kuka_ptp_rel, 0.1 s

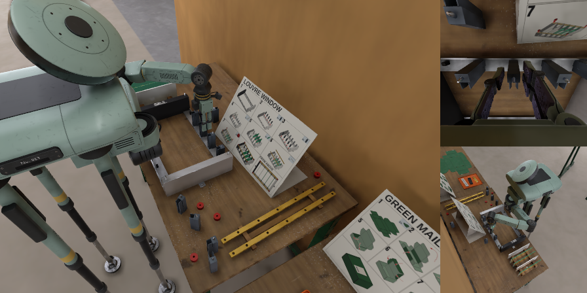R joints -93 103 70 133 66 95 -44, 520 124 79, 0 -1 -100, 1 -100 1, 36. Torso joints 608. Base. Camera 167 -706 871, 32 61 -72, 89 -46 0

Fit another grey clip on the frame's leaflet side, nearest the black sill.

PTP_REL {A1 0.28, A2 0.78, A3 -1.71, A4 -1.77, A5 -1.61, A6 1.38, A7 1.68}
GRIP(52.0)
